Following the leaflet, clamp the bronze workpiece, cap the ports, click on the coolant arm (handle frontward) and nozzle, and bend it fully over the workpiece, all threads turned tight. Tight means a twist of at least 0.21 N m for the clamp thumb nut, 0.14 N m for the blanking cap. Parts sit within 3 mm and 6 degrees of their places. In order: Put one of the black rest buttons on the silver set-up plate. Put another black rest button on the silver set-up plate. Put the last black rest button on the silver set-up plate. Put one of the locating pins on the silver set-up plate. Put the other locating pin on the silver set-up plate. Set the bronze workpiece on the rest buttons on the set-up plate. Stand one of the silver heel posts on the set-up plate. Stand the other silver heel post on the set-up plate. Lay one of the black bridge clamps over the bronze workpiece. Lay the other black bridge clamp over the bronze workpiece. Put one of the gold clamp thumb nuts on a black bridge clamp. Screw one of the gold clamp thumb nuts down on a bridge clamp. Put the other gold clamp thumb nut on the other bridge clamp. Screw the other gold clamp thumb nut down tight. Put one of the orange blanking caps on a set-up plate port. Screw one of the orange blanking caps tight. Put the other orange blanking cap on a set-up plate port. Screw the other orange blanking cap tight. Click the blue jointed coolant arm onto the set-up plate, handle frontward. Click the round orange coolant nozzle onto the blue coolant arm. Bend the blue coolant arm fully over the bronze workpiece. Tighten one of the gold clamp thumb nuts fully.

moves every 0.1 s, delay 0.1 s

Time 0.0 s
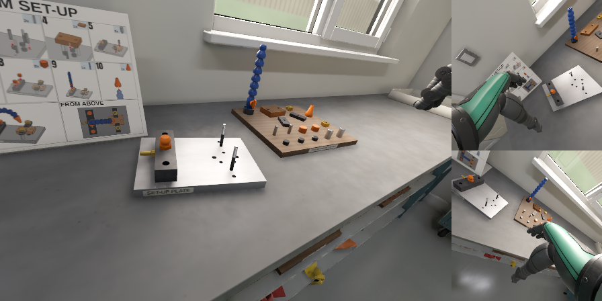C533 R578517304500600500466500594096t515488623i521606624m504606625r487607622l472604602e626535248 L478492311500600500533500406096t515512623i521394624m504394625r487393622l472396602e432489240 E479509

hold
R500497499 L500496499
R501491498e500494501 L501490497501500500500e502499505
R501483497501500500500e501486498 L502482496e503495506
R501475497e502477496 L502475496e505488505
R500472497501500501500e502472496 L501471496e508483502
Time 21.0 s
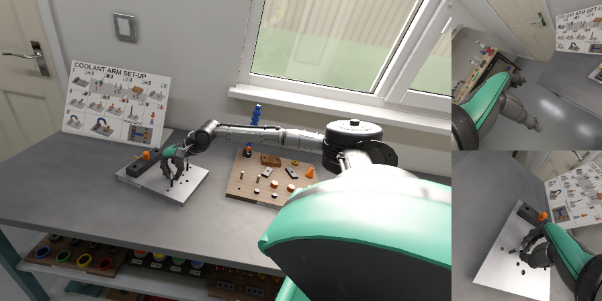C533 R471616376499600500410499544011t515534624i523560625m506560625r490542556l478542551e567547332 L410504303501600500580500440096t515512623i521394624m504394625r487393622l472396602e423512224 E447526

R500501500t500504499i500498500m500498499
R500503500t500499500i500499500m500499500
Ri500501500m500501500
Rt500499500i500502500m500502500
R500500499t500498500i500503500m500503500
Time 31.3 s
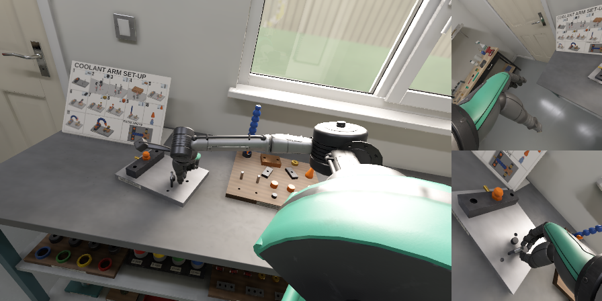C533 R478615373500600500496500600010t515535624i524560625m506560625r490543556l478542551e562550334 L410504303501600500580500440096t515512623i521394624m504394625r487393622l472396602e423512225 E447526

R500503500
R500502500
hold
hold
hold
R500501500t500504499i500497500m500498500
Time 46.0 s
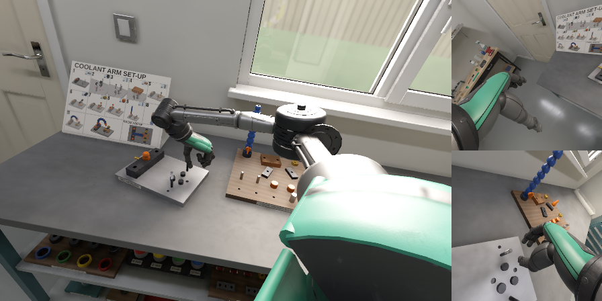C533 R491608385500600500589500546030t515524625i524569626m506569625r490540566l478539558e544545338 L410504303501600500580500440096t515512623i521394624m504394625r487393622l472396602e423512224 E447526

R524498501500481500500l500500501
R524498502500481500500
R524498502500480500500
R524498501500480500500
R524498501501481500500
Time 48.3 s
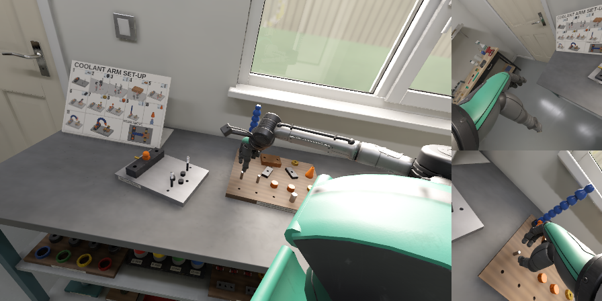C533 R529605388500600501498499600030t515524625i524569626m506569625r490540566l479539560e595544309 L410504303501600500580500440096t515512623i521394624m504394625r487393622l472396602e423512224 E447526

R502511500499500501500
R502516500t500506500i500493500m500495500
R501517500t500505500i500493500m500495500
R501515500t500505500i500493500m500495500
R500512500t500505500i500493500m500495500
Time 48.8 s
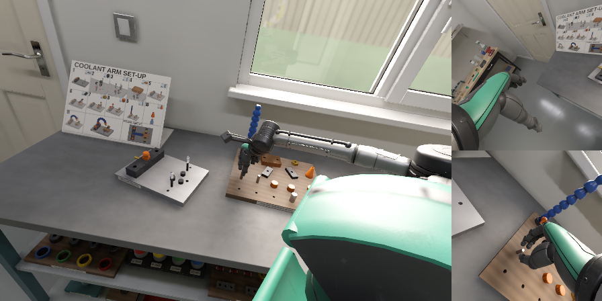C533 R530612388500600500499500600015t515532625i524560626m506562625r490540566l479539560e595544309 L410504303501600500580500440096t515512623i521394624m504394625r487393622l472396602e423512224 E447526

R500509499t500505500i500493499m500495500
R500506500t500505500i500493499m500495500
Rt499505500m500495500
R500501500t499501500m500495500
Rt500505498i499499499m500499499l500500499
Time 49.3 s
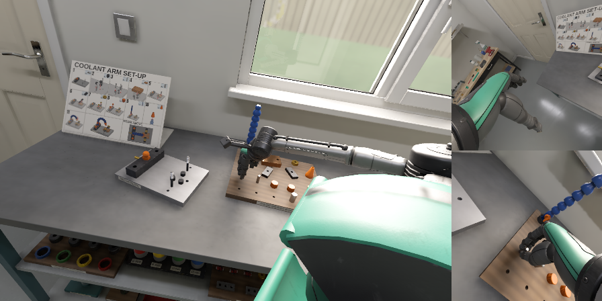C533 R530615388500600500498500600002t515537625i524552625m506556626r490540566l479539560e594544310 L410504303501600500580500440096t515512623i521394624m504394625r487393622l472396602e423512224 E447526

Rt501507497i499499499m500498498r500500497l500500497
Rt501508497m500499498l501500497
Rt501508498i499496499m500496498r500500497
Rt500506498r500500497l501501498
hold
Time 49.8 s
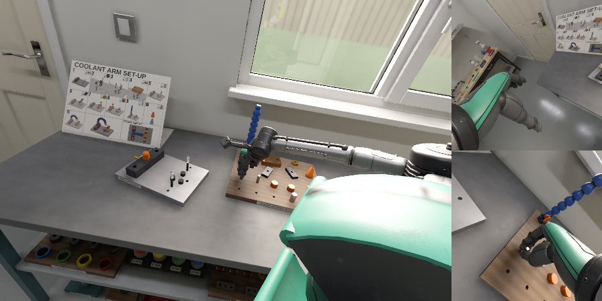C533 R530615388500600500498500600000t516539624i524552625m506556625r490540563l479539557e594544310 L410504303501600500580500440096t515512623i521394624m504394625r487393622l472396602e423512224 E447526

hold
R500491500r500501498l500501498
R500482499
R498474498500499500500e504502495
R494473496500497500500e504502495
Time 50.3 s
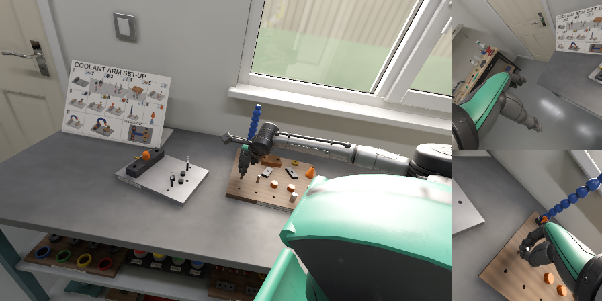C533 R530611387500600500499500600000t515538624i524551625m506556625r490541560l479541554e595544309 L410504303501600500580500440096t515512623i521394624m504394625r487393622l472396602e423512224 E447526

R485479491500491500500e502503497
R476488485499485500500
R468493481500481500500
R466495479500480500500
R466498479500480500500
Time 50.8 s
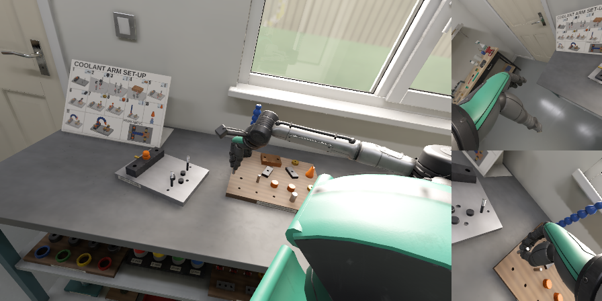C533 R520603381500600500477500597000t515538624i524551625m506556625r490541560l479541554e596544308 L411504303501600500580500440096t515512623i521394624m504394625r487393622l472396602e424512224 E447526

R466498480500480501500
R465499483500480501500
R466499487500480500500
R466499492500479500500
R467498496500479501500
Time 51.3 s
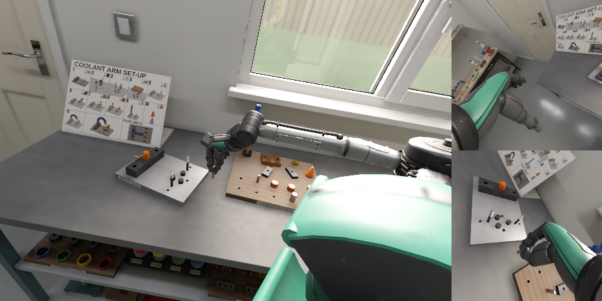C533 R502602372500600500444500583000t515538624i524551625m506556625r490541560l479541554e592543313 L411504303501600500580500440096t515512623i521394624m504394625r487393622l472396602e424512224 E447526

R467498501499480501500
R468498504500480500500
R468498508500479500500
R469498512500479501500
R470498514500480501500
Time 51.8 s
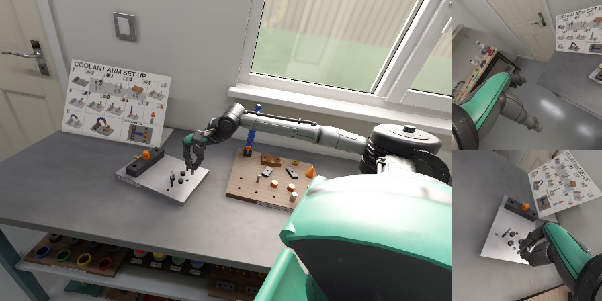C533 R486602374500600499418500558000t515538624i524551625m506556625r490541560l479541554e582543322 L411504303500600500580500440096t515512623i521394624m504394625r487393622l472396602e423512224 E447526

R471500515501481501500
R473502514501482500500
R476506513500484500500
R483511509500488500500e477499511
R490515505501493501500
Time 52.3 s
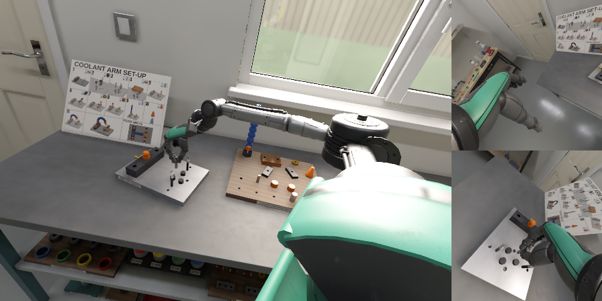C533 R472603381500600499404500530000t515538624i524551625m506556625r490541560l479541554e567544332 L411504303500600500580500440096t515512623i521394624m504394625r487393622l472396602e424512224 E447526

R496511502501497501500
hold
hold
hold
hold
hold
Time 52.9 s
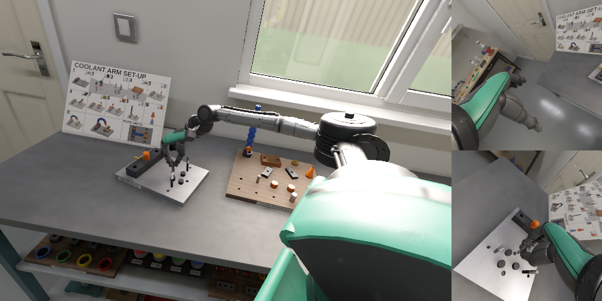C533 R470608382499600500403499526000t515538624i524551625m506556625r490541560l479541554e563544333 L410504303501600500580500440096t515512623i521394624m504394625r487393622l472396602e423512224 E447526

hold
R501502499501500501500
R502505497
R502507497501500502500
R501506498
R500506499501500501500t501506499i499498499m500495498r500501499
R500505499
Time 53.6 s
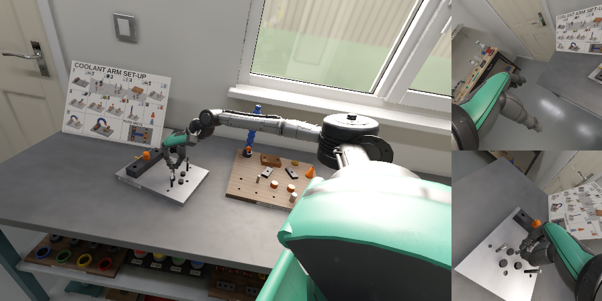C533 R471610382497600501403497525000t515538624i524551625m506556625r490541560l479541554e565545333 L410504303501600500580500440096t515512623i521394624m504394625r487393622l472396602e423512224 E447526

R500505499
R500504500
R500503500
hold
hold
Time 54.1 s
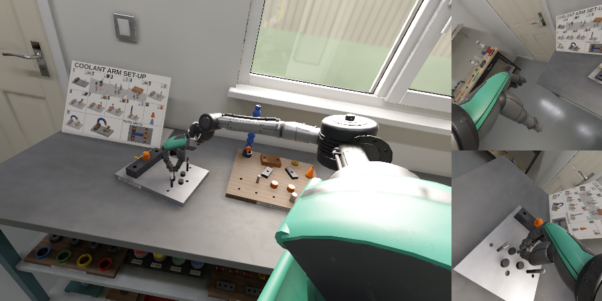C533 R471612382497600502403496526000t516538625i524551625m507555625r490542559l479541554e564545333 L410504303501600500580500440096t515512623i521394624m504394625r487393622l472396602e423512224 E447526

R500500500
hold
hold
hold
R500502499t500503499i500499500m500498499
R500505499t499500500i500499500m500499500
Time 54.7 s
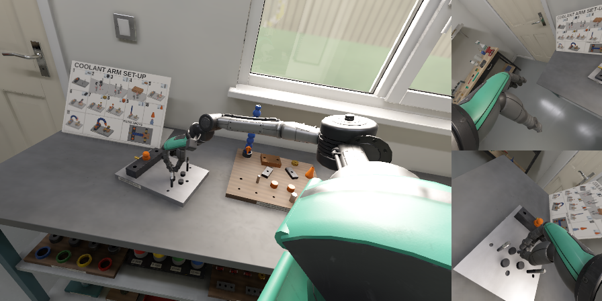C533 R471613382497600501403496526000t516538625i524551625m507555625r490542559l479541554e564545333 L410504303501600500580500440096t515512623i521394624m504394625r487393622l472396602e423512224 E447526

Rt500499500i500501500m500501500
Rt500498500i500502500m500502500
R501500500t500498500i500503500m500503500
Rt500497500i500503500m500503500
R500500500t500493500i500511500m500508500r500500502l500500502
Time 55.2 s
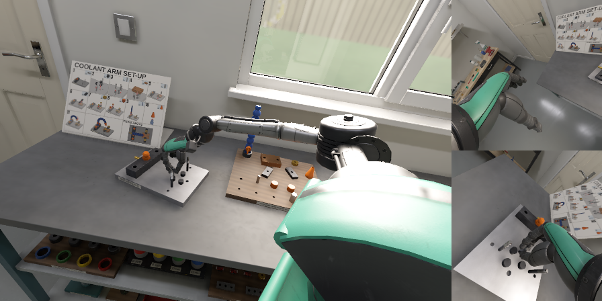C533 R471614382497600501403496526005t516536625i524553625m507558625r490542559l479541554e564546333 L410504303501600500580500440096t515512623i521394624m504394625r487393622l472396602e423512224 E447526

Rt500489500i500515500m500512500r500498503l500498503
Rm500509500r500498504
Rm500504500r500498503l500499504
Rt500498499r500500502l500500502
Rr500500502
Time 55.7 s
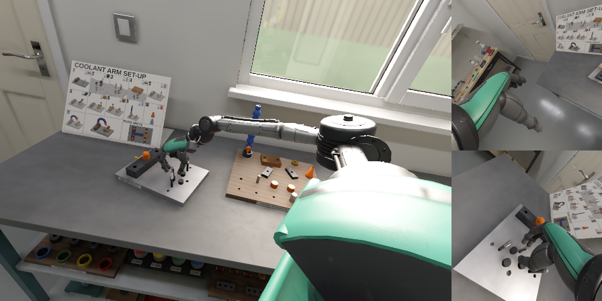C533 R471614382497600501403496526029t515525625i524569625m507569625r490540563l478539557e564546333 L410504303501600500580500440096t515512623i521394624m504394625r487393622l472396602e423512224 E447526

R500495500r500500502l501500501
R500487500
R503478499
R508474496l500500501
R520477492r500501501
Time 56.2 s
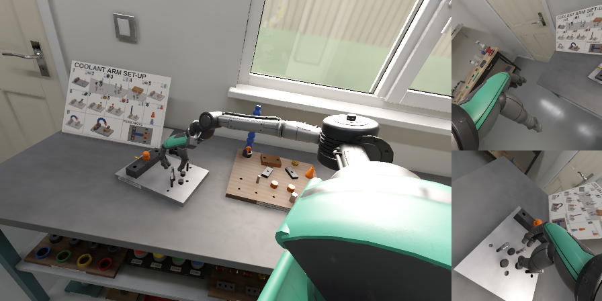C533 R471610381497600502403496525029t515525624i524569625m507569625r490540565l479539559e565545332 L410504303501600500580500440096t515512623i521394624m504394625r487393622l472396602e423512224 E447526

R535486485500499500500
R548495480
R555500478e544500469
R557501483499499499500e542503466
R559502490
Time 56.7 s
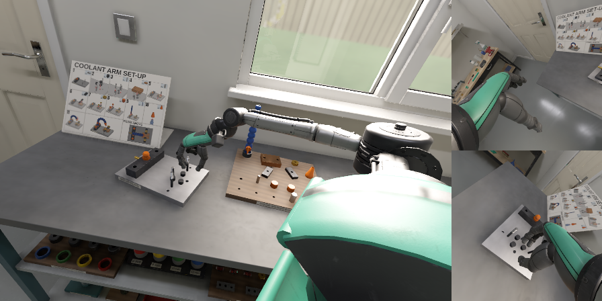C533 R489603374496600502403496525029t515525624i524569625m507569625r491540566l479539560e582543322 L410504303501600500580500440096t515512623i521394624m504394625r487393622l472396602e423512224 E447526

R559501498499498499500
R561503505
R559502513499499499500
R558502518499499499500
R555502521499499498500e505507492
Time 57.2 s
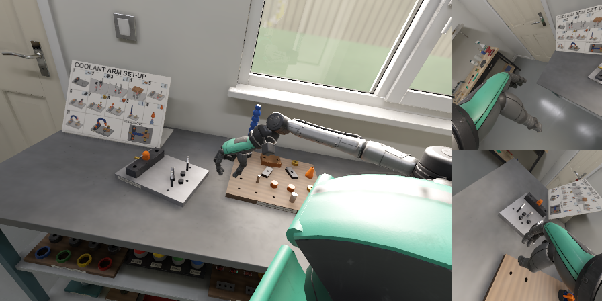C533 R519604374497600502403497523029t515525624i524569625m507569625r491540566l479539560e596545307 L410504303501600500580500440096t515512623i521394624m504394625r487393622l472396602e423512225 E447526

R553502523499499498500
R545501521
R533501516
R520500510
R509500505500499499500
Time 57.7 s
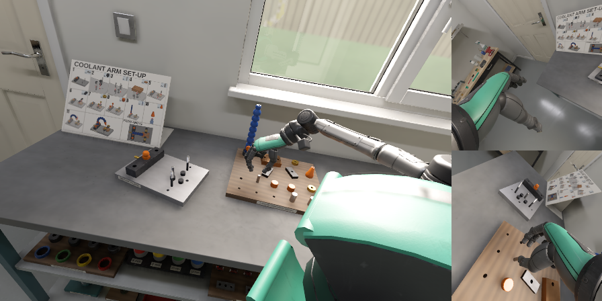C533 R543605384499600500402499522029t515525624i524569625m507569625r491540566l479539560e598547305 L411504303501600500580500440096t515512623i521394624m504394625r487393622l472396602e423512224 E447526

hold
R500500500
hold
hold
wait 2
R500505500t500504500i500495500m500495500
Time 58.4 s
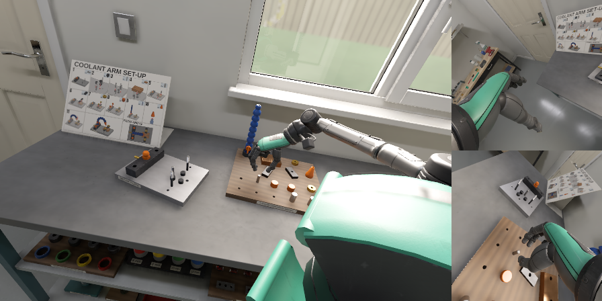C533 R545605385500600500402499521029t515525624i524569625m507569625r491540566l479539560e597547306 L411504303501600500580500440096t515512623i521394624m504394625r487393622l472396602e423512224 E447526

R500511500499500500500
R500515500i500495500m500495500
R500516500t499503501i500494500m500494500
R501515499t499503500i500495500m500495500
R501513499t500504500i500494500m500494500
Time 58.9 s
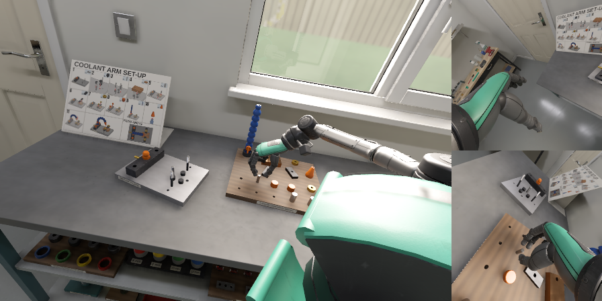C533 R545611385500600499402500521018t515529625i524562626m507562626r491540566l479539560e596547307 L411504303501600500580500440096t515512623i521394624m504394625r487393622l472396602e423512224 E447526

R500509499t500505500i500494500m500494500
R500506500i500494500m500494500
R500503500t500504500i499494500m500494500
R500501500t500505500i499494500m500495500
Rt500505500i499499500m500499500
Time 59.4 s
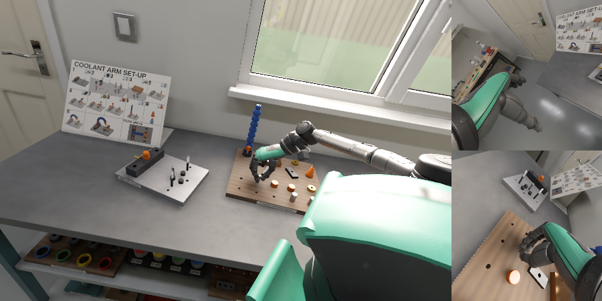C533 R545615385499600500402500521004t515535625i524554626m507553626r491540566l479539560e596547307 L411504303501600500580500440096t515512623i521394624m504394625r487393622l472396602e424512224 E447526

Rt500502500i500497499m500498499
Rt501506498i499495498m499496498r500500498l500500498
Rr500500497
Ri499498499l501500497
Rr499500497
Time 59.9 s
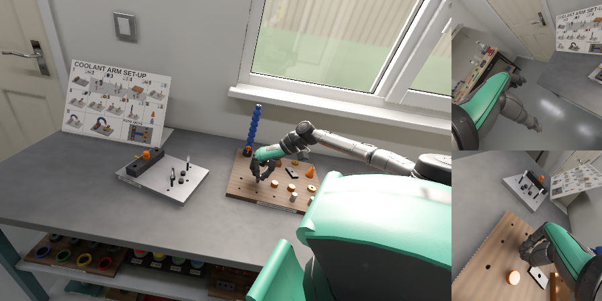C533 R545615385499600500402500521001t515536625i524551626m506552626r491540564l479539558e596547308 L411504303501600500580500440096t515512623i521394624m504394625r487393622l472396602e424512224 E447526

Rr499500497l501500497
hold
Rr500501497
Rl500501499
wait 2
R501492500
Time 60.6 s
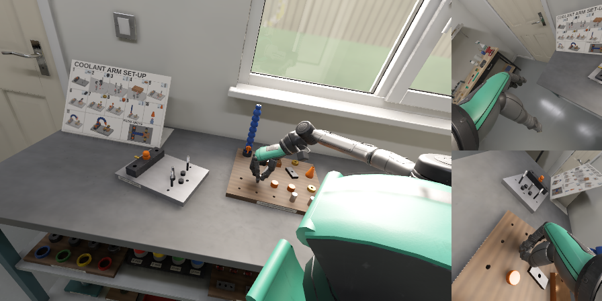C533 R545615385499600500402500521001t515536625i523551626m506552626r490541560l479540554e596547308 L411504303501600500580500440096t515512623i521394624m504394625r487393622l472396602e424512224 E447526

R501484500
R500476500
R496475499t501505498i500500499
R481479497500498501500
R465485495500495501500
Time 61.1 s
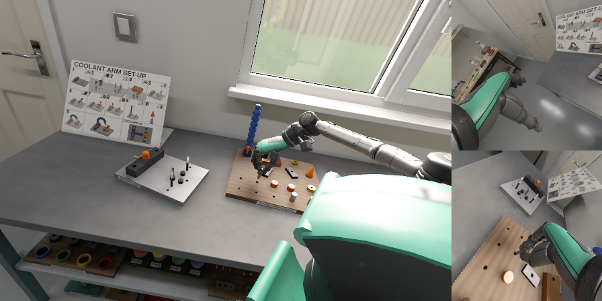C533 R544606385499600500402499521001t515535625i523550626m506552626r490541560l479540554e597546307 L411504303500600500580500440096t515512623i521394624m504394625r487393622l472396602e423512225 E447526

R453490494500493500500m500498499r500500501
R448494493500493500500
R446496492500493500500
R446497492500492501500
R446498492500492501500
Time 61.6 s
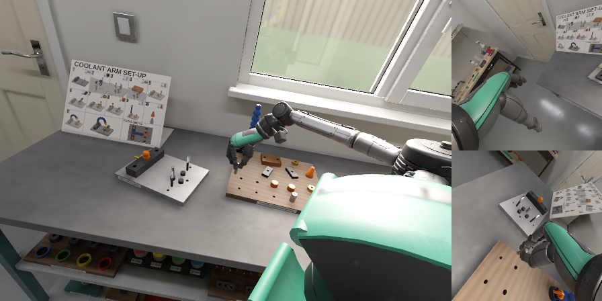C533 R520602382499600500400499509001t515535624i523550626m506551626r490541560l479540554e592545313 L411504303500600500580500440096t515512623i521394624m504394625r487393622l472396602e424512224 E447526

R446498493500492500500
R447498493500493500500
R449499493500493501500
R453503493500494501500
R458506493501494501500
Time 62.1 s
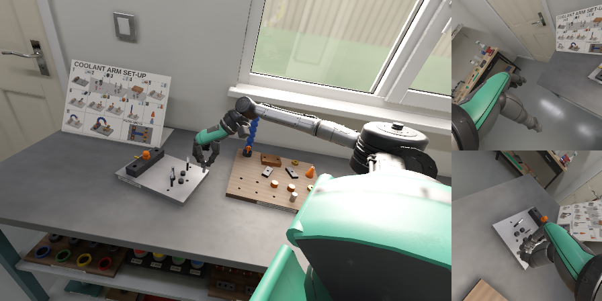C533 R493602378499600499400499496001t515535624i523550626m506551626r490541560l479540554e579544325 L411504303500600500580500440096t515512623i521394624m504394625r487393622l472396602e424512224 E447526

R472511495501496500500
R485514498
R495510499
R499504500500500501500
hold
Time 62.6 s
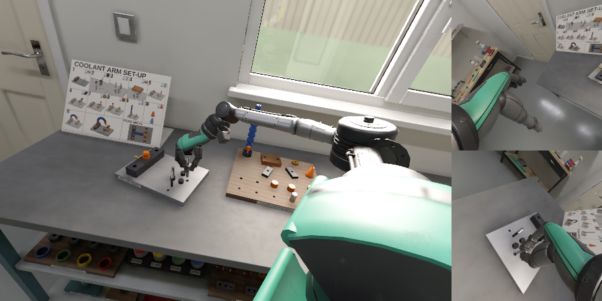C533 R483607376499600499400499491001t515535624i523550626m506551626r490541560l479540554e571544330 L411504303501600500580500440096t515512623i521394624m504394625r487393622l472396602e424512224 E447526

hold
hold
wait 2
R501502499
R502504499500500501500
R502506499
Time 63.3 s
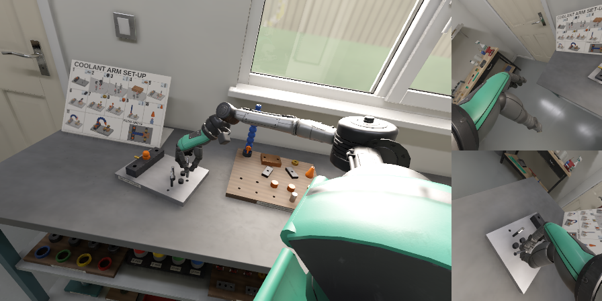C533 R483608376498600499400498491001t515535624i523550626m506551626r490541560l479540554e571544330 L411504303501600500580500440096t515512623i521394624m504394625r487393622l472396602e423512224 E447526

R502505500t500506499i500501500
R501505500
R500505500
R500505499
R500504499
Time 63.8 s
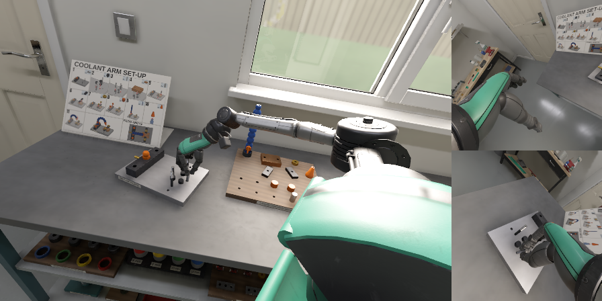C533 R484611376497600499400497491001t514535625i523550626m506552626r490541560l479540554e571544330 L411504303501600500580500440096t515512623i521394624m504394625r487393622l472396602e423512224 E447526

R500502500
R500501500
hold
hold
hold
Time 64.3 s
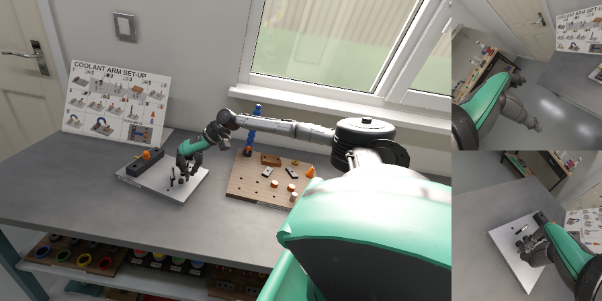C533 R484612376497600499400497491001t514535625i523550626m506552626r490541560l479540554e571545330 L411504303501600500580500440096t515512623i521394624m504394625r487393622l472396602e424512224 E447526

R500502500t501503499m500499499
R500505500t500501500m500499500
Rt500499500m500501500
Rt500498500i500502501m500502500
Rt500498500i500504501m500503500
Rt500498500i501507502m500503500
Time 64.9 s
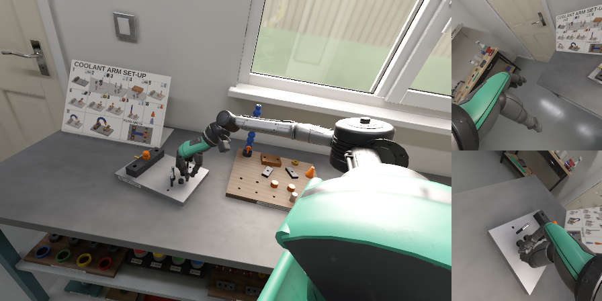C533 R484613376497600499400497491003t514533625i523549625m506553626r490541560l479540554e570545330 L411504303501600500580500440096t515512623i521394624m504394625r487393622l472396602e424512224 E447526

Rt501493500i501515500m500511500r500500502l500500502
R500500500t501489500i500522499m500515500l500499503
Rt501492499i500517499m500512499r500500503l500499504
Rt501497499i500508499
Rt501501500r500500502
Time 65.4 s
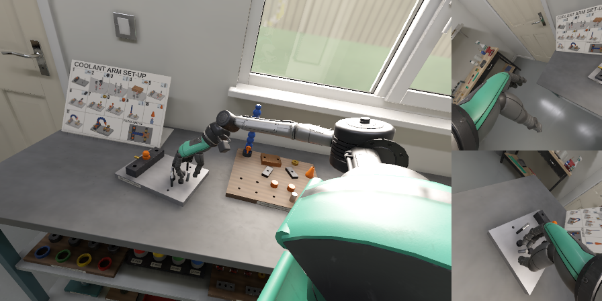C533 R484613376497600499400497491030t514523625i523569625m506568626r490541563l478539557e570545330 L411504303501600500580500440096t515512623i521394624m504394625r487393622l472396602e423512224 E447526

R501495499t500499500i500501500m500504500r500500502
R501488499t500493500i500508500m500509500l501500501
R500479501t500487500i500513500m500514500r500499501
R500472502t500483500i500517500m500517500r500499501
R503466508500501500500t500482500i500517500m500518500
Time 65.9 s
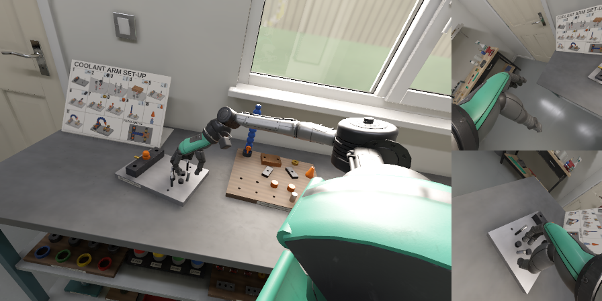C533 R484609376497600499400497491044t515518624i523577625m506577625r490541565l479539559e571544330 L411504303501600500580500440096t515512623i521394624m504394625r487393622l472396602e423512224 E447526

R507463516500502500500t500481500i500518500m500518500
R509465520500503499500t500482499i500517499m500518500
R508473518500503499500
R505483512
R502492506
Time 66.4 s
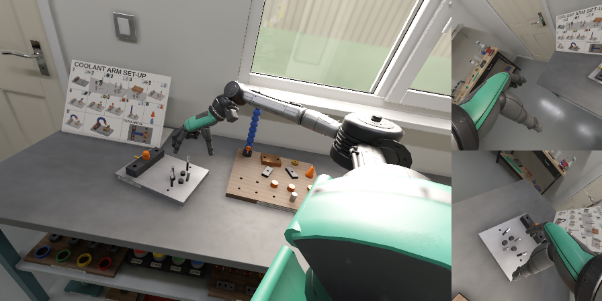C533 R487593384498600500400498495096t515490624i524604625m506604625r490540566l479539560e571543330 L411504303501600500580500440096t515512623i521394624m504394625r487393622l472396602e423512224 E447526

Rt500499500
hold
hold
B498498500
B493494501
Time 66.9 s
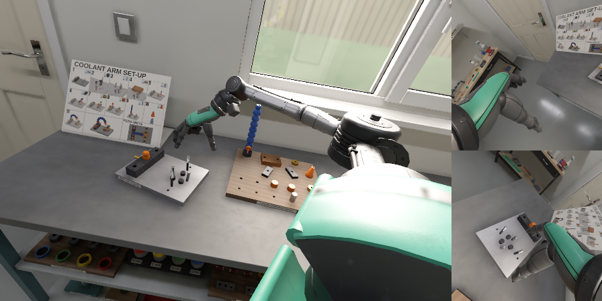C533 R487591385498600500400498495096t515488623i524605625m506606625r490540566l479539560e570543330 L411504303501600500580500440096t515512623i521394624m504394625r487393622l472396602e423512224 E447526

B486488501
B479482501
B473476501
B468471502
B464468502
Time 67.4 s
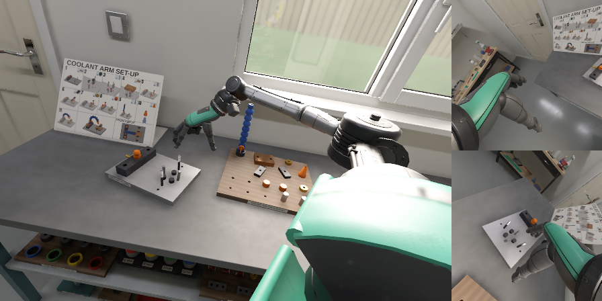C533 R487591385498600500400498495096t515488623i524605625m506606625r490540566l479539560e571542330 L411504303501600500580499440096t515512623i521394624m504394625r487393622l472396602e424512225 E447526

B462467503
B463467502
B465469502
B468472502
B472476502
